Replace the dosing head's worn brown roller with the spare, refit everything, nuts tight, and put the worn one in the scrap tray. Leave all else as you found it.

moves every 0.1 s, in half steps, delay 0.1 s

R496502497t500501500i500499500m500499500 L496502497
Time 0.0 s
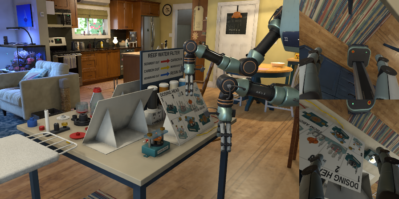C514 R554574603500600500493500400126t500425646i512574647m488574647e628541598 L576604501500600500507500600126t500575645i512426647m488426647e653555494

R505502502500500504500t500509500i500491500m500491500 L502494495501500502500
R520502513502500513500t500512500i500488500m500488500 L509484491501500506500
R541502524503500519500t500511500i500489500m500489500 L522466485500500513500
R562500539502500521500t500508499i500490499m500490499 L533446477501500520500
R578500551501500520500t500507500i500489500m500489500 L540434472503500523500
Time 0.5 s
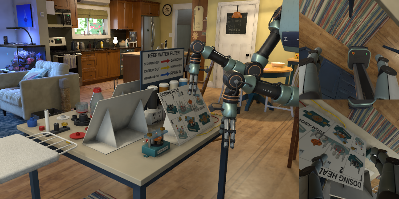C514 R561574607489599501493500400107t500437646i512561647m488561647e636547599 L579597499493600500507500600126t500575645i512426647m488426647e658556493

R589504559502500517500t500506500i500489500m500489500 L540432469503500525500
R588506561503500514500t500506500i500488500m500488500 L539438470501500524500
R582508558502500513500t500507500i500489500m500489500 L531448473502500521500
R572510547501500511500t500508500i500489500m500489500 L524462477501500515500
R559510538501500511500t500508500i500488500m500488500 L517476480501500511500
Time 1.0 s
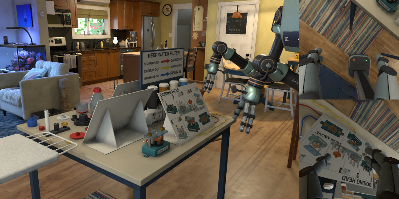C514 R585574624474596503492501400080t500447646i512544647m488544647e666555621 L589580492470596502507500600126t500575645i512426647m488426647e676556484

R545512527500500509500t500509500i500488500m500488500 L510488484501500506500
R529514514499500507500t500509500i500488500m500488500 L504500489502500504500
R515514508500500504500t500509500i500488500m500488500 L498506492501500502500
R504510503t500510500i500488500m500488500 L496506493
R496508497501500502500t500512500i500494500m500494500
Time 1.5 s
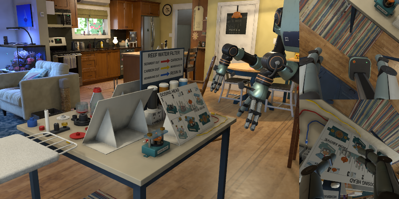C514 R595577630467594502493500400050t500460646i512527647m488527647e686545645 L592577490466594502507500600126t500575645i512426647m488426647e682555478

Rt500512500i500494500m500494500
Rt500513500
Rt500504499i500495499m500495499
Rt500502500i500498500m500498500
Rt500505499i500497499m500497499
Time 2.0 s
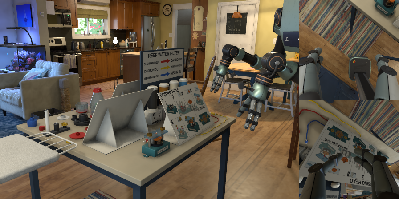C514 R595577630466594503493500400028t500475646i512519647m488519647e687544645 L592577490466594502507500600126t500575645i512426647m488426647e682555478

Rt500515496i500490497m500490497 B499498500
Rt500503499i500499499m500499499 B498493501
Rt500500501i500503501m500503501 B496486502
B493478503
B491471503
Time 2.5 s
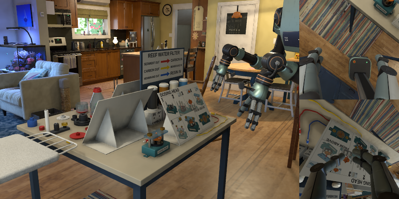C514 R596577633466594503493500400020t500480645i512517646m488517646e688544649 L594578493466594502507500600126t500575645i512426647m488426647e683555481

B489464504
B487458505
B486453505
B484447506
B484445506
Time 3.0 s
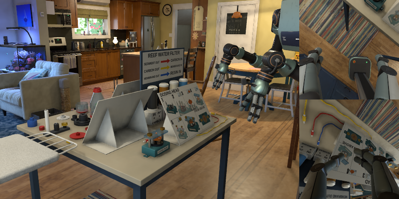C514 R603577654466594502495500400023t500480646i512519647m488519647e694544669 L603578514466594502505500600126t500575645i512426647m488426647e692555501

B482440507
B481437507
B480434508
B480432508
B479431508
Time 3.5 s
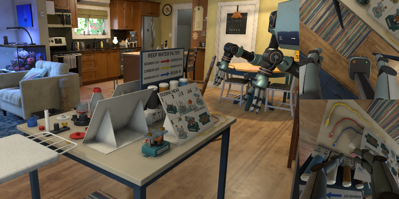C514 R613577685466594501497500400023t500480646i512519647m488519647e703544701 L616578545466594501502500600126t500575645i512426647m488426647e706555533

B480433508
B480434508
B480435507
B481438507
R504496500 B482440507
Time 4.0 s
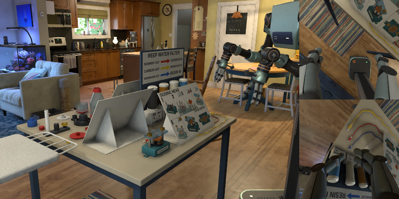C514 R621578719466594500500500400023t500480646i512519647m488519647e713542741 L629578579466594500499500600126t500575645i512426647m488426647e721555574

B483444506
B484448506
B486454505
B488459505
B490466504
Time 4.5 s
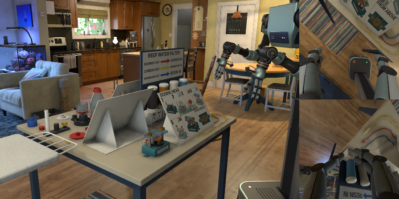C514 R628578747466594499503500400023t500480646i512519647m488519647e720542775 L640578608466594499497500600126t500575645i512426647m488426647e732555607

B491471503
B493479502
B496487502
B498493501
B499495502
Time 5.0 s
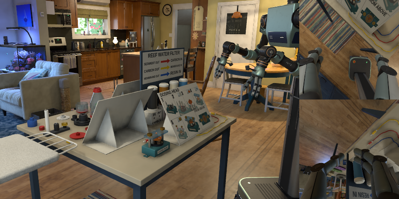C514 R631578757466594499504500400023t500480646i512519647m488519647e722542785 L643578617466594498496500600126t500575645i512426647m488426647e736555617

B500489505
B501479510
B501468515
B500458519
B500450522
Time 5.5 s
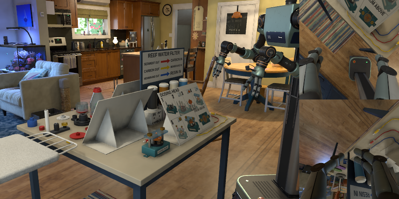C514 R627577762466594498507501400023t500480646i512519647m488519647e718541794 L645578623466594498492499600126t500575645i512426647m488426647e737555627

B501444525
B502440527
B502436530
B502433531
B502433531
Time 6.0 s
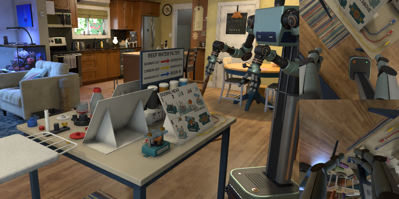C514 R617578784467594495517501402023t500480646i512519647m488519647e705542823 L649578647466594494482500598126t500575645i512426647m488426647e740555658

B502435530
B502437529
B501443526
B501448524
B501455521
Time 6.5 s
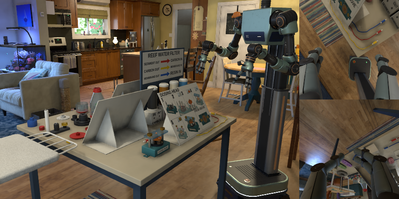C514 R601578807468594490529500404023t500480646i512519647m488519647e682542859 L649578676467594490470500596126t500575645i512426647m488426647e738555700

B501465516
B500474512
B500484507
B500492504
B504494506
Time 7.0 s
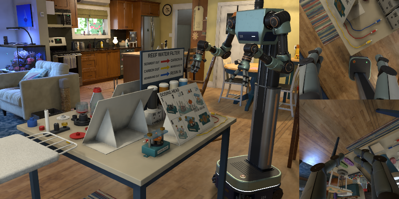C514 R595578815468594489533500406023t500480646i512519647m488519647e674542868 L648578685468594488467500594126t500575645i512426647m488426647e737555712

B510487514
B517476523
B524467532
B530460539
B535454546
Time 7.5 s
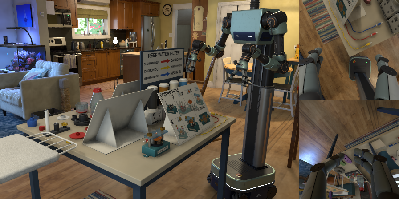C514 R581577811468594487541501409023t500480646i512519647m488519647e658541873 L645578687468594486459500591126t500575645i512426647m488426647e731555721

B537452549
B538451550
B539450552
B537453549
B533458543
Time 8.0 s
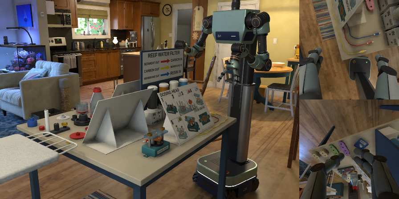C514 R546578803472594481557500418023t500480646i512519647m488519647e611542877 L632578692472594480443500582126t500575645i512426647m488426647e711555742

B528462538
B521471530
B516479522
B508489511
hold
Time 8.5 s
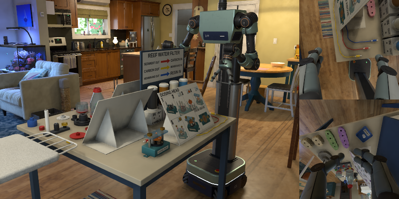C514 R525578794475594478566500425023t500480646i512519647m488519647e579542874 L623578694475594477433500575126t500575645i512426647m488426647e696555753

hold
hold
hold
hold
hold
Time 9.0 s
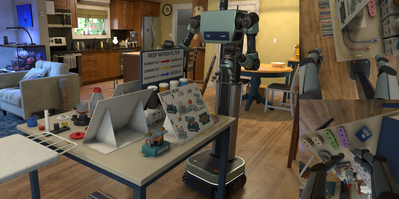C514 R526578793474594478566500425023t500480646i512519647m488519647e577541874 L625578694475594477433500574126t500575645i512426647m488426647e695555754

hold
hold
hold
R505510491501502497500
R502526481502506495500
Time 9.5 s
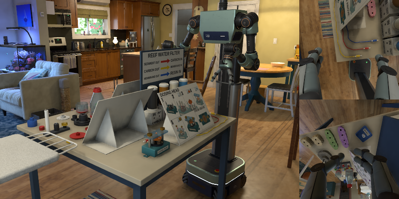C514 R526578793475594478566500425023t500480646i512519647m488519647e577541874 L624578694475594477433500574126t500575645i512426647m488426647e695555754

R502546468505512491500
R505566455507516488500
R509582442508518485500
R509590437509520482500
R508594436511522481500
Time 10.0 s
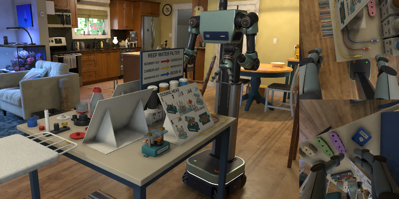C514 R527596782484598486556497417023t500480646i512519647m488519647e589555849 L624578694475594477433500574126t500575645i512426647m488426647e695555754

R507594438510522484500
R507586447509520487500
R506574457510518488500
R505562464507514492500
R505548473505510493500
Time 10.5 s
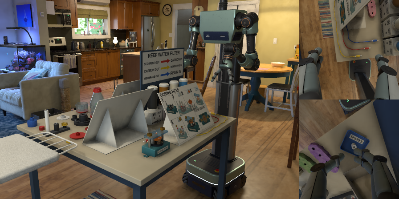C514 R528620767497600497539499408023t500480646i512519647m488519647e590556823 L624578694475594477433500574126t500575645i512426647m488426647e695555754

R502536486504508496500
R501524493501506497500
R502516499
R501508502
hold
